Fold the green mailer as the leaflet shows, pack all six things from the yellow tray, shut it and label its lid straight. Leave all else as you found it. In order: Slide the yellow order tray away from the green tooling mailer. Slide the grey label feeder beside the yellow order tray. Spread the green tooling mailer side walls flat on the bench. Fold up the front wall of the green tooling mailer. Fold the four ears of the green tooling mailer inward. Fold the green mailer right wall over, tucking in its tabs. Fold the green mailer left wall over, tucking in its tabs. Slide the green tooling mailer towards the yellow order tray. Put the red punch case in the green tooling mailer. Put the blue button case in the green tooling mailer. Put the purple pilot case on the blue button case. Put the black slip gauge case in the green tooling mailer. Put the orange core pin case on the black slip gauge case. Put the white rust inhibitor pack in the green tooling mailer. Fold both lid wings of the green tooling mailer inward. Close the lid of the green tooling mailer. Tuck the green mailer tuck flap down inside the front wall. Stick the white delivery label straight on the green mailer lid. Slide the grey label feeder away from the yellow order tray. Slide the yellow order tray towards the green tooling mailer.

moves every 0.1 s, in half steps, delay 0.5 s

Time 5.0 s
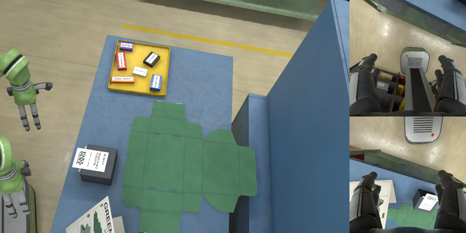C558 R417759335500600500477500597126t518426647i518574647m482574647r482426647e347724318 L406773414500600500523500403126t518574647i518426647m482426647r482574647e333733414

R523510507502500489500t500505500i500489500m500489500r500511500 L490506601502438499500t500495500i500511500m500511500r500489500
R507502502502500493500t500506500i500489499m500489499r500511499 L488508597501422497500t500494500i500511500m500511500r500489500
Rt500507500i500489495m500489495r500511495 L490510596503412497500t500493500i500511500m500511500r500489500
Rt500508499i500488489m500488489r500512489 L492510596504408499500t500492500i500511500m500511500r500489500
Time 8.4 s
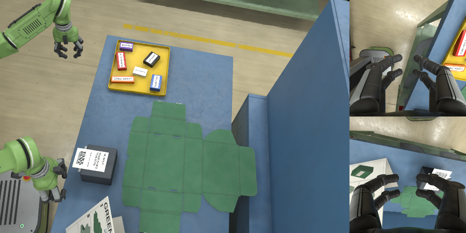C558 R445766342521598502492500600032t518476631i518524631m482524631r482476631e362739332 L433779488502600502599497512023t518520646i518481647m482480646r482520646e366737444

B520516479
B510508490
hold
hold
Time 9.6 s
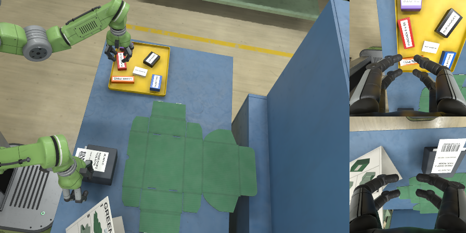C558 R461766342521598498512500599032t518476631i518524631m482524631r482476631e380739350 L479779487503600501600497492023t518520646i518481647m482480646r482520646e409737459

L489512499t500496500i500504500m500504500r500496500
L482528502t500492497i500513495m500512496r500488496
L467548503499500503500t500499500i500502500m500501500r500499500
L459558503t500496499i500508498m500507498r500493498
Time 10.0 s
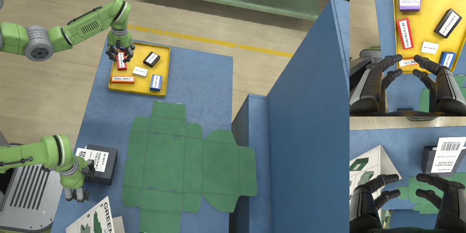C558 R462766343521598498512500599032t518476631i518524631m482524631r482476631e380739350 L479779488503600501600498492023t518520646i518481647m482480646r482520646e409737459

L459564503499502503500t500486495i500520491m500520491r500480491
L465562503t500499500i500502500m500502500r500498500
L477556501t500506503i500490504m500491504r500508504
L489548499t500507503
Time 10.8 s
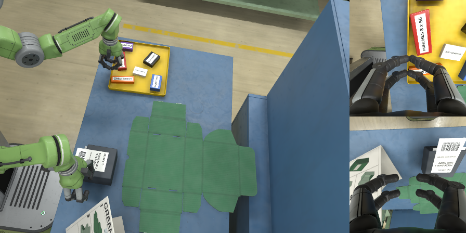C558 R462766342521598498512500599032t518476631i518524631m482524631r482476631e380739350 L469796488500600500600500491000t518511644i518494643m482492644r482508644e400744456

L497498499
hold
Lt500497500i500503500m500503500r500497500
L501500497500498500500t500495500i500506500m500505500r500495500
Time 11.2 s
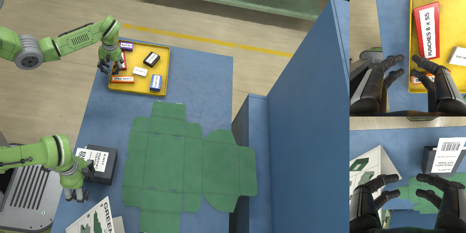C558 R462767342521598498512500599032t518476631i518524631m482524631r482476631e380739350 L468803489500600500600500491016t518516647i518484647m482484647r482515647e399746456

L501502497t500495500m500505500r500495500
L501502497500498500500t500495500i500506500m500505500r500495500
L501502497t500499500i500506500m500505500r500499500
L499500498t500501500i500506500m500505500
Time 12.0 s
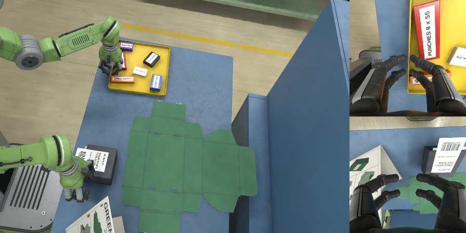C558 R462766342521598498512500599032t518476631i518524631m482524631r482476631e380739350 L469804488500600500600500493004t518510647i518491647m482490647r482511647e399747456

L536496513t500468478i500543463r500457465
L553496520
L565494524
L570494525i500543463r500458466
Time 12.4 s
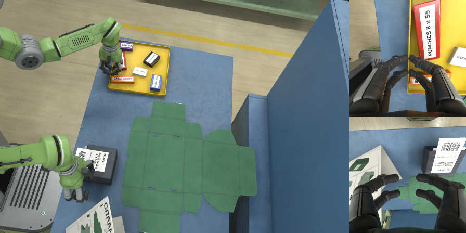C558 R462766342521598498512500599032t518476631i518524631m482524631r482476631e380739350 L469804488500600500600500493000t518508646i518495646m482495646r482508646e399747456

L570494525
L568494526
L570494525499502498500
L570494525
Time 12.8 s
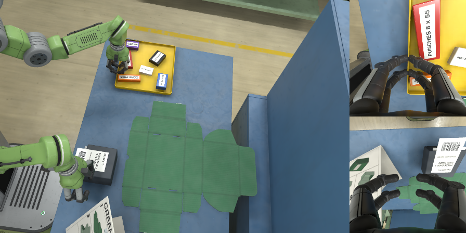C558 R462766342521598498512500599032t518476631i518524631m482524631r482476631e380739350 L478804491500600500600500493000t518507645i518495646m482495645r482507645e406745459

L570492525
L565494524501500497500
L560494522
L545494514
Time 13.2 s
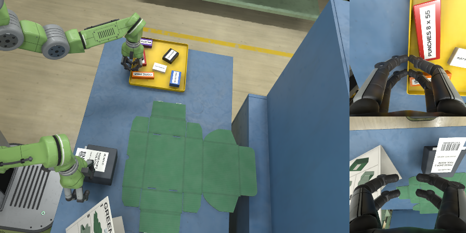C558 R462766343521598498512500599032t518476631i518524631m482524631r482476631e380739350 L493804497499600500600501492000t518507645i518495646m482495645r482507645e421741465

L528494509
L512494504
L503494501
hold
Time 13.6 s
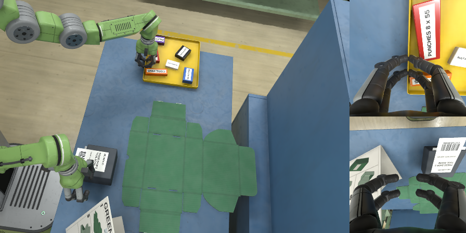C558 R462766343521598498512500599032t518476631i518524631m482524631r482476631e380739350 L508804503499600500600501492000t518507645i518495646m482495645r482507645e436732472

hold
hold
hold
L497492499
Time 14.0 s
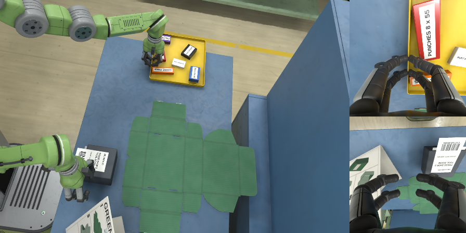C558 R462766343521598498512500599032t518476631i518524631m482524631r482476631e380739350 L513804505500600500600500492000t518507645i518495646m482495645r482507645e444725475

L497490499
hold
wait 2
R496500495 L497492499t500481490i500527483m500526484r500473485
R497500492 L497490499t500498499i500503499m500503499r500497499
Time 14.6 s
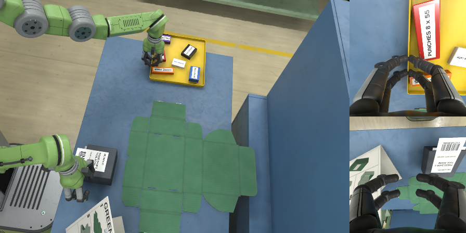C558 R462766343521598498512500599032t518476631i518524631m482524631r482476631e380739350 L513804505500600500600500492000t518507645i518495646m482495645r482507645e444725475

R496498489 Lt500501500i500499500m500499500r500501500
R497498484 L497492499t500501500i500499500m500499500
R496500482 L497482497t500501499i500499499m500499499r500501499
R496500482 L496474495t500502499i500499499m500499499r500502499
R496500487 L496462493t500509500i500490500m500491500r500508500
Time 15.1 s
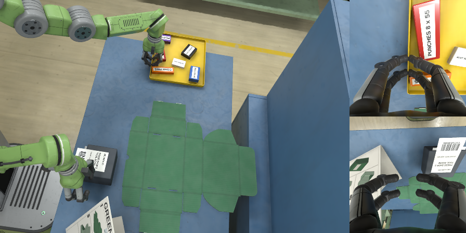C558 R462766342521598498512500599032t518476631i518524631m482524631r482476631e380739350 L513804505500600500600500492000t518507645i518495646m482495645r482507645e444725475

R497498492 L491452486500496500500t500514501i500484501m500485501r500514501
L482454464500488500500t500518501i500481500m500481501r500518501
L470460443498480501500t500519501i500480500m500480501r500520501
R497500497 L459470417498472501500t500518500i500481500m500480500r500520500
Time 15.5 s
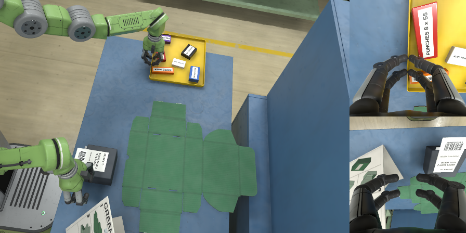C558 R462766340521598498512500599032t518476631i518524631m482524631r482476631e380739350 L513802505500600500600500492000t518509646i518493646m482493646r482509646e443725475

L452476400498466501500t500518500i500481500m500480500r500519500
L448482389498462501500t500518500i500481500m500481500r500519500
L447484387496462501500t500518500i500481500m500481500r500519500
L445484388496462501500t500517500i500481500m500482500r500519500
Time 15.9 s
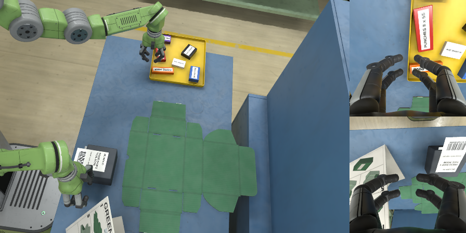C558 R462766338521598498512500599032t518476631i518524631m482524631r482476631e380739350 L512793502501600500600499496029t518523646i518479646m482479646r482521646e440727472

L446484390496460501500t500518500i500482500m500482500r500518500
L448484391496460501500t500516500i500483500m500482500r500517500
L448484391496462501500t500509500
L448484389496462501500
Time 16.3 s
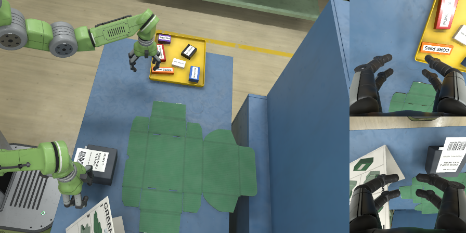C558 R462766338521598498512500599032t518476631i518524631m482524631r482476631e380739350 L503787482502600500598498519076t518547647i518455647m482455647r482545647e428735461

L447484387496462501500i500499500
L447484387498462501500
L450488388498462501500
L456492388496462501500
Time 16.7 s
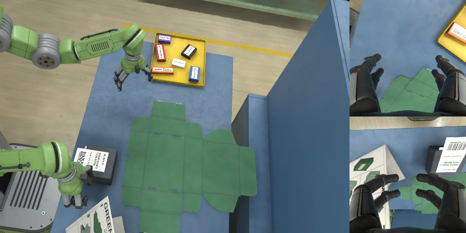C558 R462767338521598498512500599032t518476631i518524631m482524631r482476631e380739350 L493784459504600499589497546123t518570647i518431647m482431647r482569647e416740452

L459496385496462501500e493502473
L467500382496462501500e500500468
L470504381496462501500
L470506381496462499500
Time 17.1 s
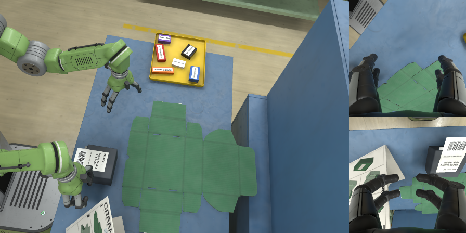C558 R462767338521598498512500599032t518476631i518524631m482524631r482476631e380739350 L483780435505600499573497569126t518574647i518426647m482426647r482574647e408743446

L472504381497462499500
L473504389497464499500
L476504398496466499500
L480504422496474499500
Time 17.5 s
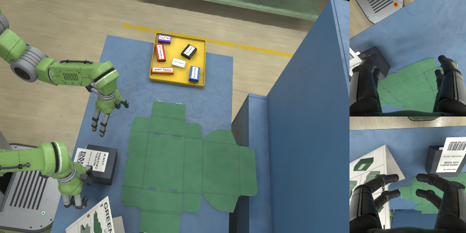C558 R462766338521598498512500599032t518476631i518524631m482524631r482476631e380739350 L475779411506600499551498586126t518574647i518426647m482426647r482574647e406743440

L487502448497484499500
L491500473498492501500
hold
hold
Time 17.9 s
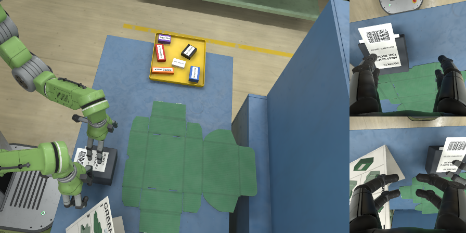C558 R462767338521598498512500599032t518476631i518524631m482524631r482476631e380739350 L471780386507600500525498597126t518574647i518426647m482426647r482574647e409744430

hold
hold
L499500503
R499498503 L499502503
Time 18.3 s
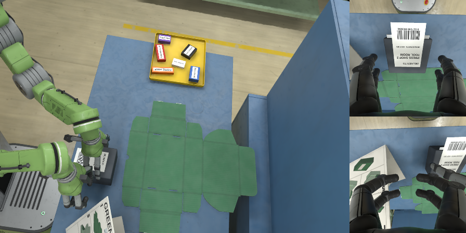C558 R462767337521598498512500599032t518476631i518524631m482524631r482476631e380739350 L468780374507600500512499599126t518574647i518426647m482426647r482574647e411744424

L499504503
hold
R497498503 L499498503
hold
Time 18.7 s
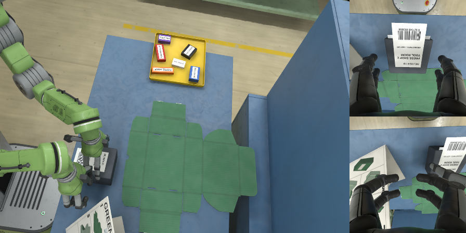C558 R462767338521598498512500599032t518476631i518524631m482524631r482476631e380739350 L468780374507600499512500599126t518574647i518426647m482426647r482574647e411744424

hold
L499506503
L498516501
L498532501
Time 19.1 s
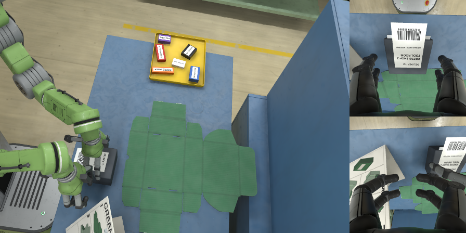C558 R462766338521598498512500599032t518476631i518524631m482524631r482476631e380739350 L468781374507600499512500599126t518574647i518426647m482426647r482574647e411744424

L498546501
L498550501
L498542501
L499524503
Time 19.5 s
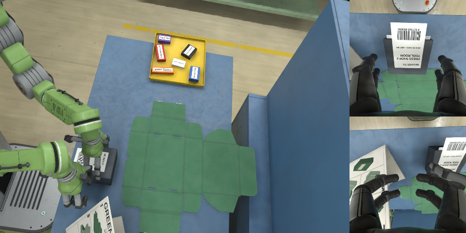C558 R462766338521598498512500599032t518476631i518524631m482524631r482476631e380739350 L468782374507600499512500599126t518574647i518426647m482426647r482574647e411744424

L499508503
hold
hold
L499502503t500496500i500504500m500504500r500496500
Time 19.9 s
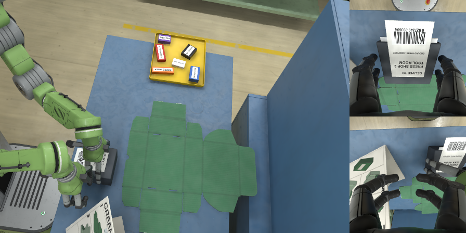C558 R462766338521598498512500599032t518476631i518524631m482524631r482476631e380739350 L468792374506600500512500599126t518574647i518426647m482426647r482574647e410747425

Lt500495500i500505500m500505500r500495500
L498502501
Lt500497499i500504499m500503499r500496499
L498500501t500502500i500504500m500503500r500499500
Li500504500m500504500r500501500
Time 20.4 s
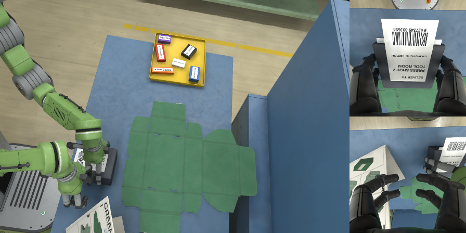C558 R462766338521598498512500599032t518476631i518524631m482524631r482476631e380739350 L468794374507600499512500599126t518574647i518426647m482426647r482574647e409748426

Li500501500m500504499
Lm500504500
Lt500490502i500512502m500510502r500487503
Lt500472504i500537502m500534503r500461504
Lt500457502i500559495m500557496r500440497
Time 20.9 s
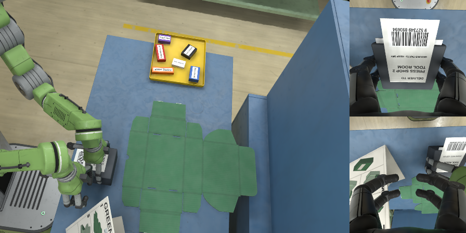C558 R462766338521598498512500599032t518476631i518524631m482524631r482476631e380739350 L468795374507600499512500599121t518570646i518434647m482433647r482569646e409748426

L497500503t500456501i500565491m500564492r500435494
L497500505t500458501i500566491m500565492r500437494
L498500513
L500500532i500565492m500564493
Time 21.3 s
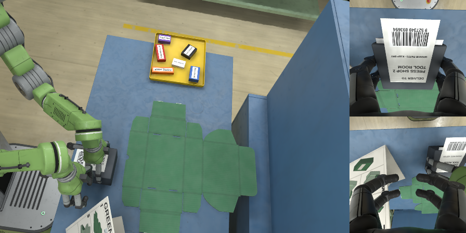C558 R462766338521598498512500599032t518476631i518524631m482524631r482476631e380739350 L468794374507600499512500599118t518569647i518435647m482436647r482568647e409748426

L503500554
L508500580
L510500594
L513500601
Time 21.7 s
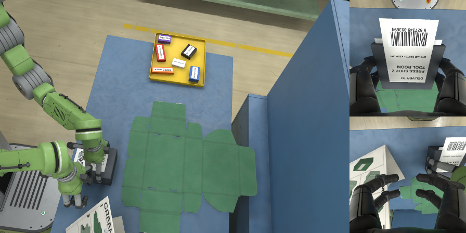C558 R462766338521598498512500599032t518476631i518524631m482524631r482476631e380739350 L468794374507600499512500599114t518565647i518435647m482435647r482564648e409748426

L515500601t500460500i500567492m500566493r500439493
L514502599
L514502597
L510500594
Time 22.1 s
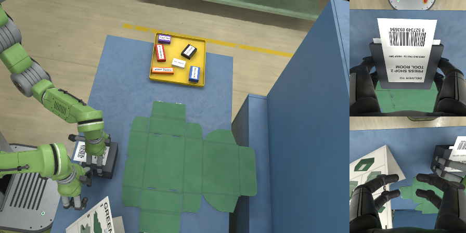C558 R461767337521598498512499599032t518476631i518524631m482524631r482476631e380739350 L469794383507600499513500599113t518562648i518433646m482433646r482562648e407750430

L510500594
L512502597
L511502602
L512502604
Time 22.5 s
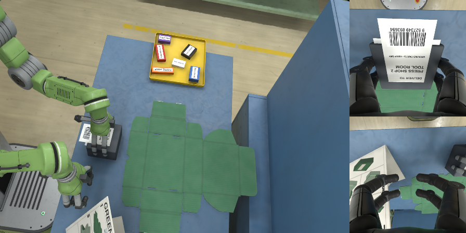C558 R462766338521598498512500599032t518476631i518524631m482524631r482476631e380739350 L471794402507600499513500599113t518562648i518433646m482433646r482562648e402752439

L512500597
L510500594
L510500592
L510500592
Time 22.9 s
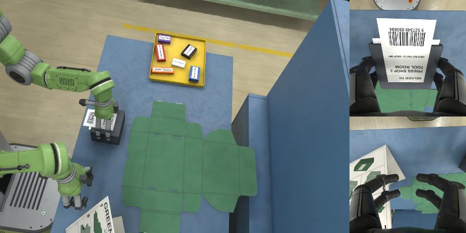C558 R461767337521598498512499599032t518476631i518524631m482524631r482476631e380739350 L473794419507600499513501599113t518561648i518432646m482432646r482561648e399752444

L511500595499496498500
L512500597
L512500599500498500500
R500498506 L517502602
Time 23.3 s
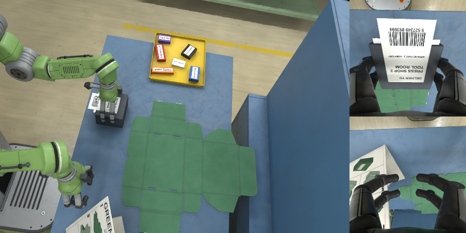C558 R462766338521598498512500599032t518476631i518524631m482524631r482476631e380739350 L475794438507600500513500599113t518562648i518432646m482432646r482561648e397752447

L520502603
L520500597
L521500592
L521500592
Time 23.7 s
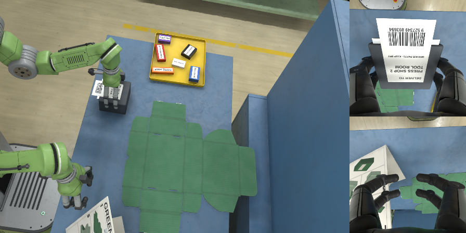C558 R461766337521598498512499599032t518476631i518524631m482524631r482476631e380739350 L477794454507600499512500599113t518561648i518432646m482432646r482561649e397752450

L521500594
L522500596
L523500598
L521500599
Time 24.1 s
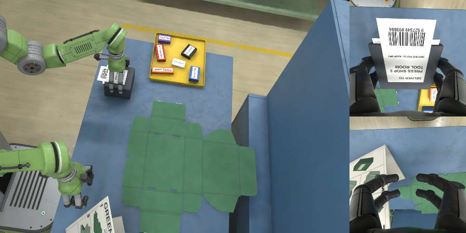C558 R462766338521598498512500599032t518476631i518524631m482524631r482476631e380739350 L480794473507600500511499599113t518561648i518432646m482432646r482561648e403751453

L520500597
L519500593
L519500587
L515500569
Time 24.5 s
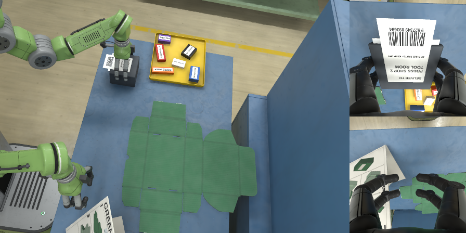C558 R462766337521598498512500599032t518476631i518524631m482524631r482476631e380739350 L484794490507600500511499599113t518561648i518432646m482432646r482561649e410748460

L509500552
L505500532
hold
hold
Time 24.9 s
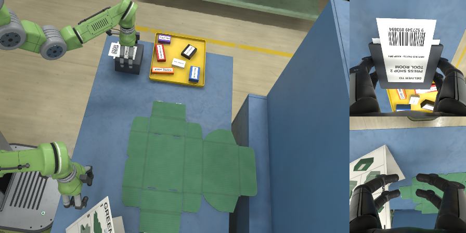C558 R462766338521598498512500599032t518476631i518524631m482524631r482476631e380739350 L488794507507600500511500599113t518561648i518432646m482432646r482561648e417744468

hold
L498498513t500471501i500552500m500551500r500454498
L498496513t500490501i500518503m500518503r500484502
Lt500501500i500500501m500499500r500501500
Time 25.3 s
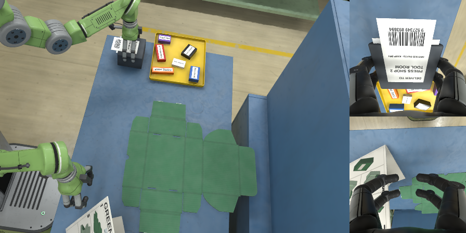C558 R462766338521598498512500599032t518476631i518524631m482524631r482476631e380739350 L490794514507600500511499599113t518561648i518432646m482432646r482561649e421742473

Lt500502500i500499500
Lt500503500i500500501m500500501r500503500
L499494509t500503500m500501501r500503500
L498488507t500507500i500500502m500499502r500507500
L498480507t500508499i500501503m500501503r500508499
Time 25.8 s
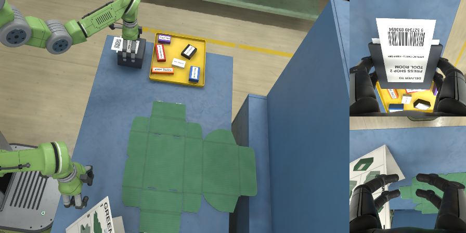C558 R462767338521598498512500599032t518476631i518524631m482524631r482476631e380739350 L490794514507600500511499599115t518561648i518430645m482430645r482561649e421742473

L499460504t500507499i500503504r500507499
L499440504i500505504m500505503r500504499
L499442503i500506503m500506503r500503499
L498456501m500503501
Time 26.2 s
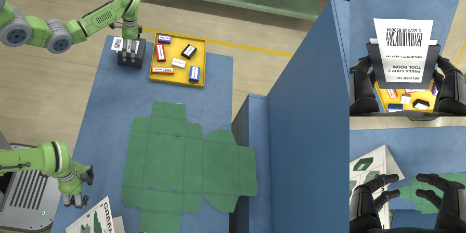C558 R462766338521598498512500599032t518476631i518524631m482524631r482476631e380739350 L490794515507600500511500599125t518565648i518424644m482424644r482564649e421742473

L497474499i500501499m500500499
Li500499499m500499499
hold
L499498498
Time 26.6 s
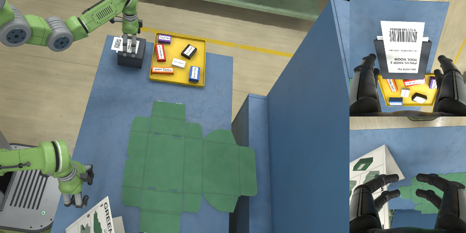C558 R462766338521598498512500599032t518476631i518524631m482524631r482476631e380739350 L490785516507600500511499599126t518573647i518425647m482425647r482572647e422740474

hold
hold
L497498497
L496496495
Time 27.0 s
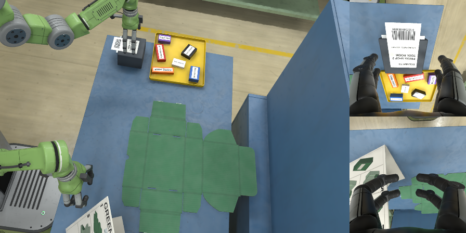C558 R462766338521598498512500599032t518476631i518524631m482524631r482476631e380739350 L490781516507600499511500599126t518574647i518427647m482427647r482574647e423738475

hold
hold
hold
hold
hold
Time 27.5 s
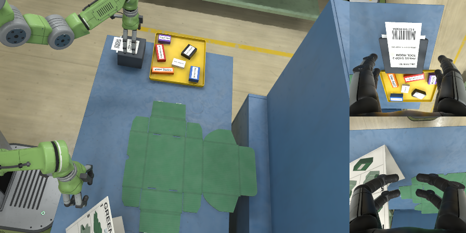C558 R462766338521598498512500599032t518476631i518524631m482524631r482476631e380739350 L490781516507600499511500599126t518573647i518427647m482426647r482574647e423738475

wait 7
B503504500
B510514500
B519526500
B526536499
B529541499
B527539500
B520530500
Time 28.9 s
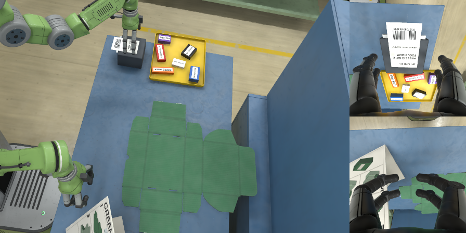C558 R462766338521598498512500599032t518476631i518524631m482524631r482476631e381739350 L490781515507600499511500599126t518573647i518427647m482426647r482574647e423738475

B510515500
hold
hold
hold
